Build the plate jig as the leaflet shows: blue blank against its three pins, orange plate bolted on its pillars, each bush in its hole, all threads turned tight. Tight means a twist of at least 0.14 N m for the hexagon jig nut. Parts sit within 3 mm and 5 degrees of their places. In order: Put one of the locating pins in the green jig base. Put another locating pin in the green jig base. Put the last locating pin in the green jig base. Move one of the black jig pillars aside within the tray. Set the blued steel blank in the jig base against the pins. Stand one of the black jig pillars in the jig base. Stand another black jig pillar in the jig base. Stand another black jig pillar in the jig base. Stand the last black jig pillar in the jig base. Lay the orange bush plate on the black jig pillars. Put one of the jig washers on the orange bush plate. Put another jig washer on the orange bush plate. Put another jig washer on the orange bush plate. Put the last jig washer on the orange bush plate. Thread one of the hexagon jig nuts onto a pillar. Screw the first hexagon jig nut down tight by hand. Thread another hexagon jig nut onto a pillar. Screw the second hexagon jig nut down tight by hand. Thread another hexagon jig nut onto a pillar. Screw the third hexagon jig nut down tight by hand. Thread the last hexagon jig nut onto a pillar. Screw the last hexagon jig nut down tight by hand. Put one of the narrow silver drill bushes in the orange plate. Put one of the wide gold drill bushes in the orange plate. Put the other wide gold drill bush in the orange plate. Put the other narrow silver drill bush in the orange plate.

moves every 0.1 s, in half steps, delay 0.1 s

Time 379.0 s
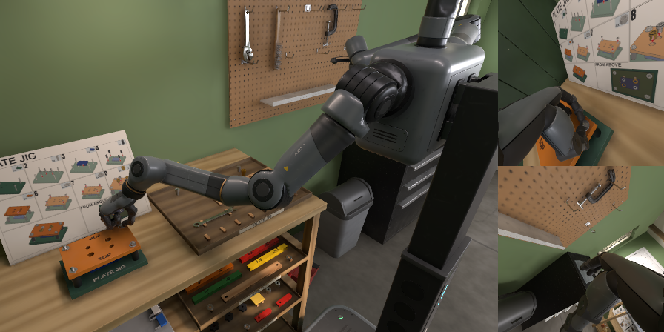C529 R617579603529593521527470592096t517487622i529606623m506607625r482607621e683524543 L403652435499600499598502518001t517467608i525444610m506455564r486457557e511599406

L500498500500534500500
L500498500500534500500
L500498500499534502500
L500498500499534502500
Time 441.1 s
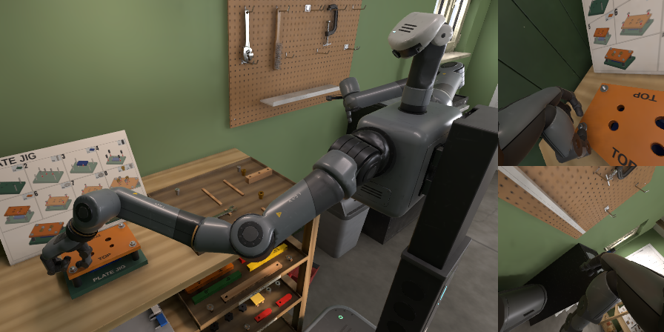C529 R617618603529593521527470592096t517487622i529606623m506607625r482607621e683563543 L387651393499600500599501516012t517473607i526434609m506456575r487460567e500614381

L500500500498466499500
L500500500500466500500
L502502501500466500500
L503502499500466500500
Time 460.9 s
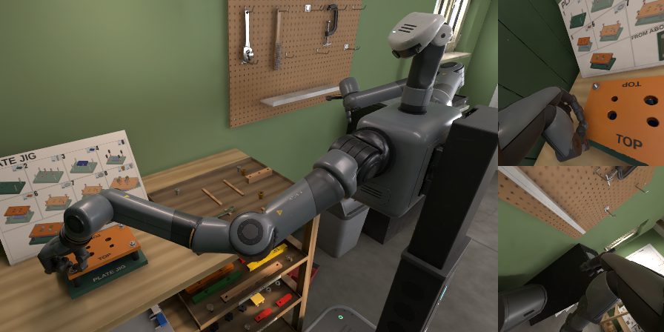C529 R617618603529593521527470592096t517487622i529606623m506607625r482607621e683563544 L387652393500600500599500488001t517468608i525445609m506456573r487460565e500611379

Lt503482491i499516489m500500497r500500497
Lm500500497r500500497
Lm500500497r500500497
Lm500500497r500500497
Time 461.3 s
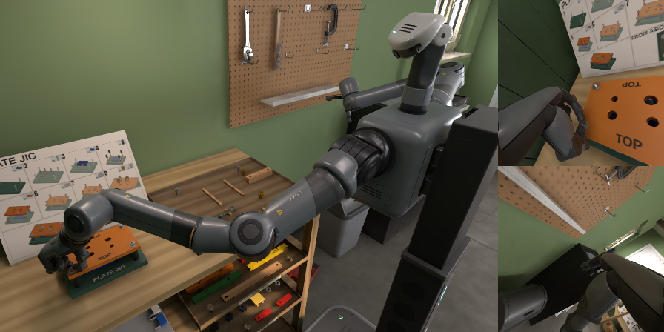C529 R617618603529593521527470592096t517487622i529606623m506607625r482607621e683563544 L387652393500600500599500488001t517467608i525444610m506456569r487460561e500611379

hold
Lm500500497r500499498
hold
hold
L500498500500514500500m500499498r500499499
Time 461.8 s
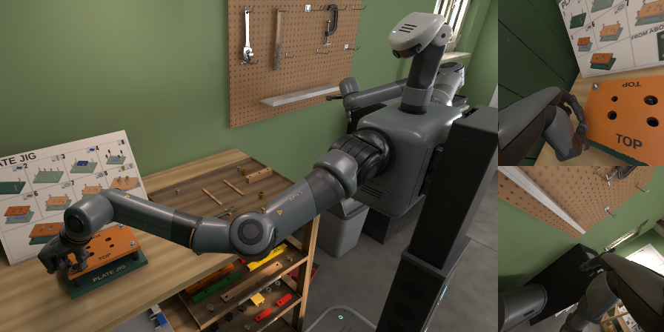C529 R617618603529593521527470592096t517487622i529606623m506607625r482607621e683563544 L387652393500600500599500488001t517467608i525444610m506456565r487459558e500611379

L500498500500528500500
L500500500500534500500
L500498500500532500500
L502500501500520500500
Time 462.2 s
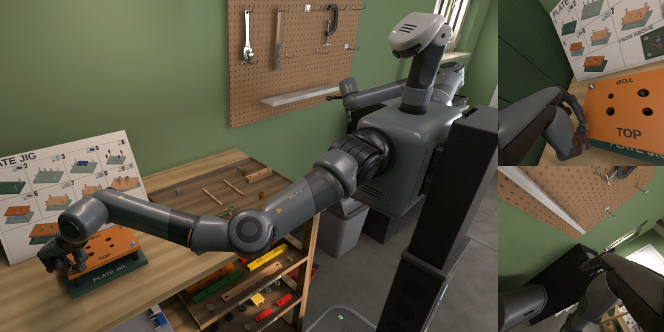C529 R617618603529593521527470592096t517487622i529606623m506607625r482607621e683563544 L387652393500600499596500472001t519467608i525444610m506455563r487458557e499609379

hold
hold
L500500500t500486493i499513491
Lt500495498i500505497
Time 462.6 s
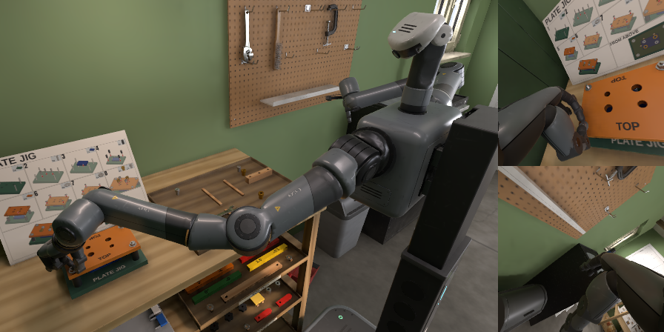C529 R617618603529593521527470592096t517487622i529606623m506607625r482607621e683563544 L387652393500600499593500464002t519467608i525444610m506455563r487458557e498608380

Lt500501500i500499500
Lt500502500
Lt500503500i500497500
Lt500504500i501494500m500501502r500501502
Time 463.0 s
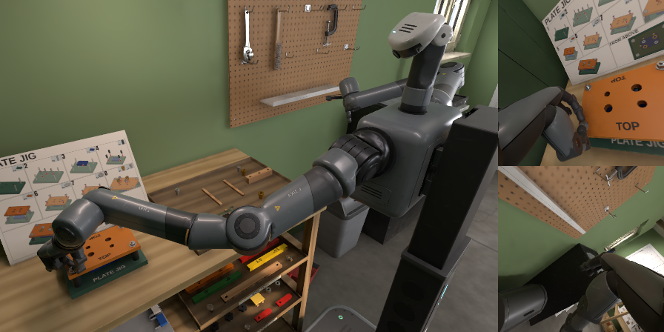C529 R617618603529593521527470592096t517487622i529606623m506607625r482607621e683563544 L387652393500600499593500464003t519469608i525443610m506455563r487458557e498608380

Lt499506501i501491500m500501506r500501505
Lt499503500i501494500m500502507r500502506
Lt499501499i500497499m500501507r500501506
Lt499499499m500500505r500500504
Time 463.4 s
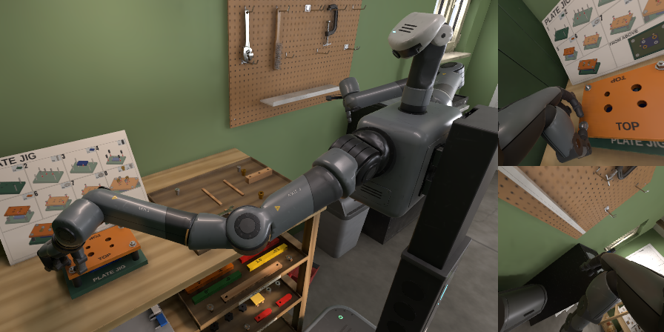C529 R617618603529593521527470592096t517487622i529606623m506607625r482607621e683563544 L387652393500600499593500464011t518473608i526435610m506457570r487460563e498608380

Lm500499504r500500503
hold
hold
R500496500 L502496501
R500486500e500486500 L500486500e502486497
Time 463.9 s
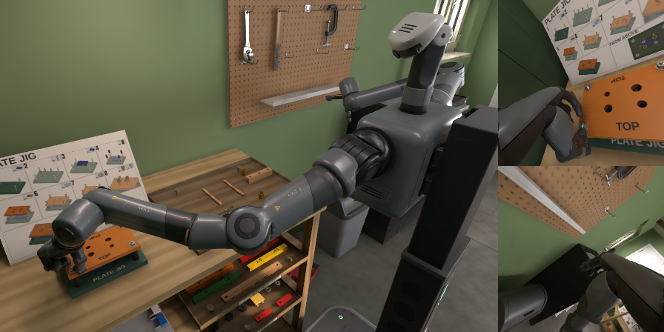C529 R617618603529593521527470592096t517487622i529606623m506607625r482607621e683563544 L387652393500600499593500464011t517473608i526435609m506456575r487460566e498608380

R500472500e500472500 L500472500e501470498
R501460498e500460500 L500458500e500460500
R501452498e501456498 L501448498e501458498
R500452500e501460498 L500452500e501460498
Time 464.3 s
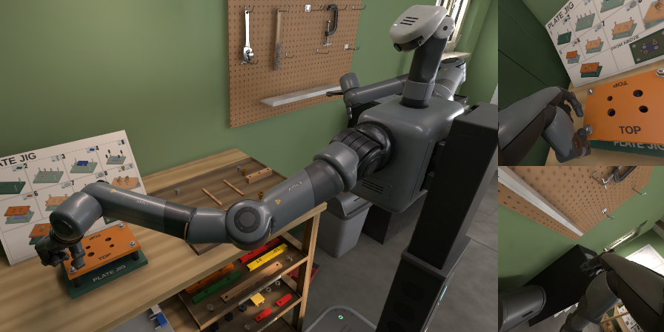C529 R617612603529593521527470592096t517487622i529606623m506607625r482607621e683558543 L387646393500600499593500464011t517473608i526435609m506456575r487460566e498603380

R502462501e500464500 L500462500e500464500
R502466501e500464500 L500466500e500464500
R500464500e500464500 L500464500e500464500
R500466500e500466500 L500464500e502464501
